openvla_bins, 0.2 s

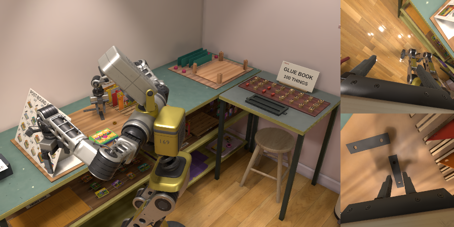R -435 -13 2161, 2 85 53, 95 -19 27, 29. L -429 181 1320, 1 84 54, 26 -52 81, 110. Base. Camera 1185, -1 -84 -54

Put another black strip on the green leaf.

128 138 134 128 128 128 68 128 128 128 128 128 128 255 128 128 128
